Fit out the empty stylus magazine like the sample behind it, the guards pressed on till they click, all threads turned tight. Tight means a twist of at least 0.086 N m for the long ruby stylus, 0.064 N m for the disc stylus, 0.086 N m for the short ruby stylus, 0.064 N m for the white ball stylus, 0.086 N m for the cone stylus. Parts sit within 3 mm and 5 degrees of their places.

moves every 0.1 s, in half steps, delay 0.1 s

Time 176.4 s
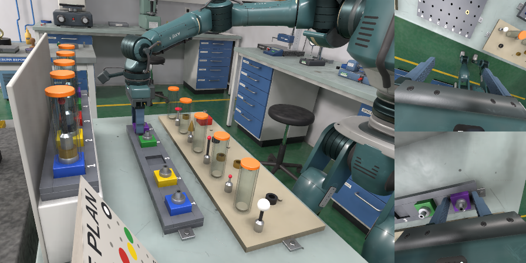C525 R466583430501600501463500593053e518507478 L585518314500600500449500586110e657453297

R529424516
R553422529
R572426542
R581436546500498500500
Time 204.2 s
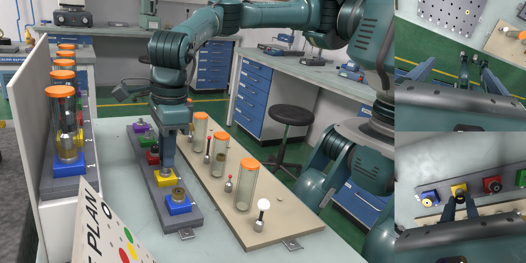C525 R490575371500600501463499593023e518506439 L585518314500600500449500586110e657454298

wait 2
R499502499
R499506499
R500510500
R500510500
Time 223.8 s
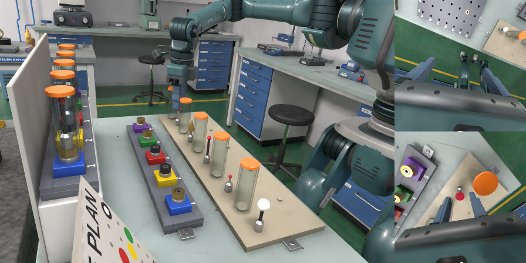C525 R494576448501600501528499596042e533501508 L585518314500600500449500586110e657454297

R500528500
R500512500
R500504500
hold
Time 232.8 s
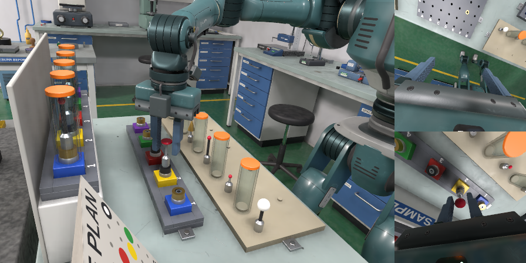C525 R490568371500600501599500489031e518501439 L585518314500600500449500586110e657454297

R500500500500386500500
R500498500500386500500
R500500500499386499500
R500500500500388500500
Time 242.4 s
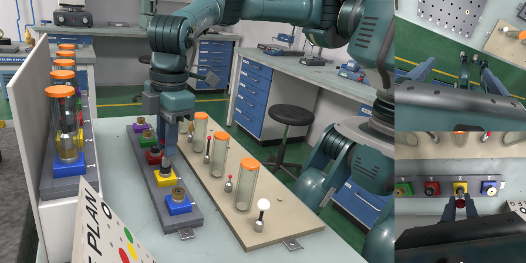C525 R490569371501600501537501407021e518500438 L585518314500600500449500586110e657453297

R500502500500614500500e499492499
R500502500501614501500
R499502501501614501500
R499502501500612500500
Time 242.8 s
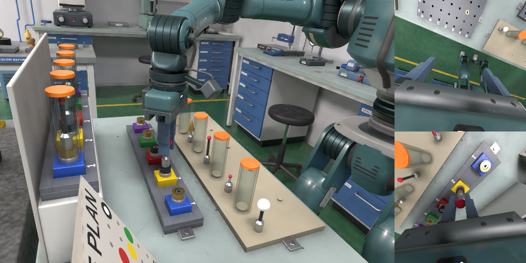C525 R490569371500600501457501410021e518499438 L585518314500600500449500586110e657453297

R499502501500612500500
R499502501500612500500
R499502499500614500500
R499502499500606500500
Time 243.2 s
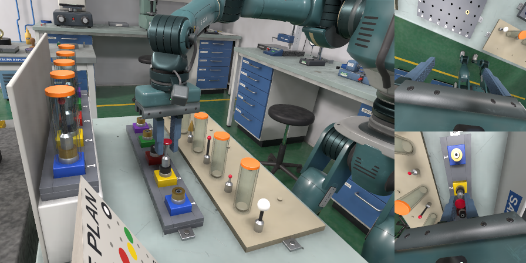C525 R490569372500600501405501470021e518498438 L585518314500600500449500586110e657453297

R500502500500568500500e501492496 Le501500501
hold
hold
hold
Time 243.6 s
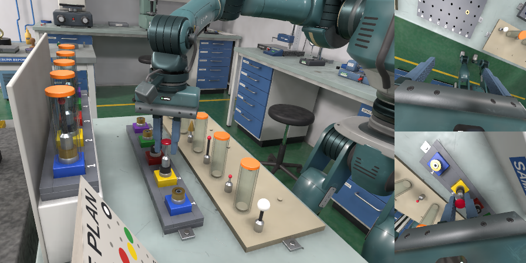C525 R490569371500600501401500511021e518497438 L585518314500600500449500586110e657453298

R500502500500454500511
R500502500500408500500
R500502500500388500500
R499498499500386500500
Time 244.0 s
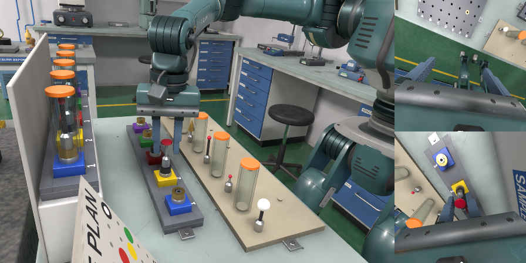C525 R490569371500600501405501469032e518498438 L585518314500600500449500586110e657453298

R500498500500386500500
R500500500500386500500
R500500500500386500500
R500500500500386500500
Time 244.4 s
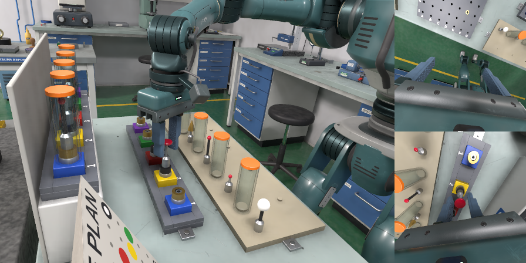C525 R490569371501600501459501409032e518499438 L585518314500600500449500586110e657453298

R500498500500386500500
R500500500500386500500
R500500500500386500500
R500500500500388500500
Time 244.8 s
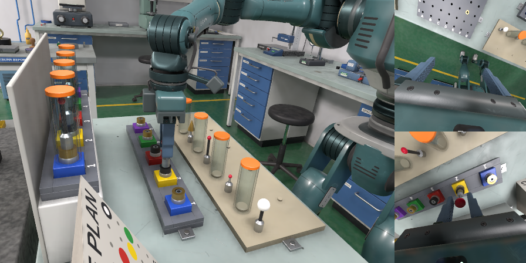C525 R490569371500600501540501409032e518500439 L585518314500600500449500586110e657453298

R500500500500388500500
R500500500499386499500
R500500500499386499500
R500500500500386500500
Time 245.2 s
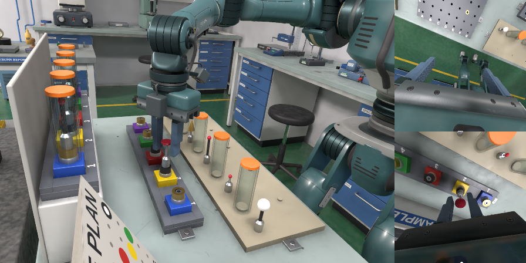C525 R490569371501600501595500468032e518501439 L585518314500600500449500586110e657453298

R500498500500386500500
R500498500500386500500
R500500500500388500500
R500500500500388500500
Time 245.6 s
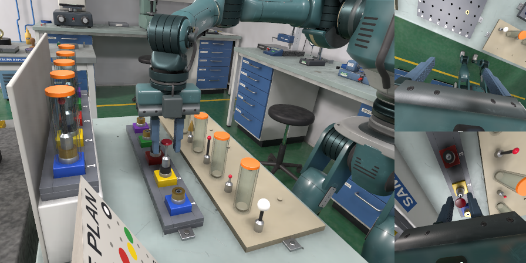C525 R490568371500600501587499549032e518502439 L585518314500600500449500586110e657453298

R500500500500388500500e500494500
R500500500499386499500
R500498500499386499500
R500500500500386500500
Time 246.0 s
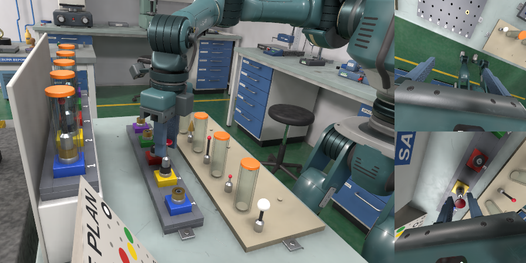C525 R490568371501600501523499597032e518502439 L585518314500600500449500586110e657453298

R500500500500388500500
R500500500500388500500
R500500500500386500500
R500500500500394500487
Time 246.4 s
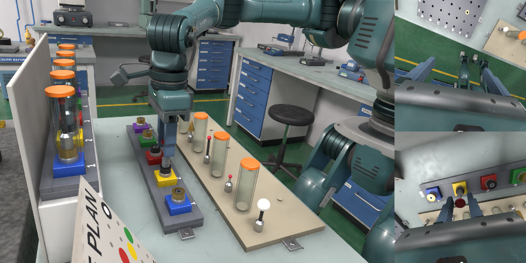C525 R490568372501600501445499583032e518502439 L585518314500600500449500586110e657453298

R500500500500436500500
R500500500500490500500
R500500500500546500500
R500502500500590500500
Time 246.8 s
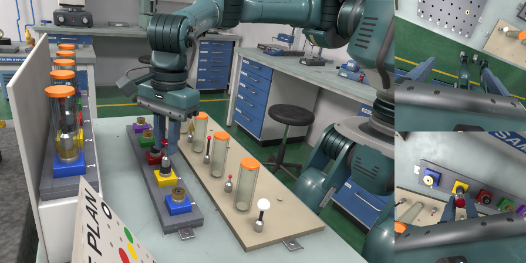C525 R490568372501600501421500561021e518502439 L585518314500600500449500586110e657453298

R500502500500610500497
R500504500500612500500
R500504500500612500500
R500504500500612500500e500494500
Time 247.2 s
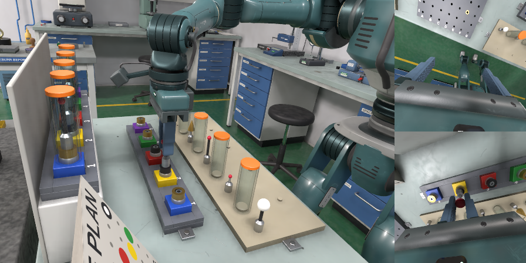C525 R490568371501600501488499599021e518502439 L585518314500600500449500586110e657453298

R500504500500612500500
R500506500500614500500
R500506500500614500500
R500506500500612500500
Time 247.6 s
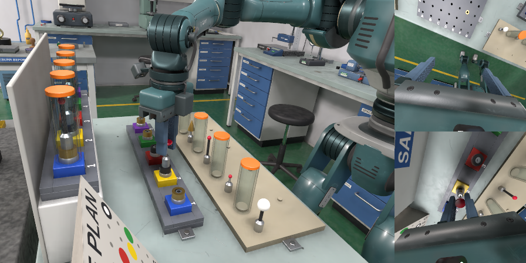C525 R490568372500600501565499576021e518501439 L585517314500600500449500586110e657453298

R500506500500612500500
R500506500500612500500
R499506499501612499500
R499508499501612499500
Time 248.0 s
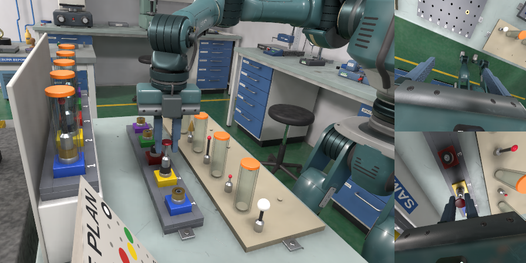C525 R490568372500600501600500505021e518501439 L585518314500600500449500586110e657453298

R500508500500612500500e500494497 Le501500501
R500508500500614500500
R499508501500612500500
R497508500501612501500
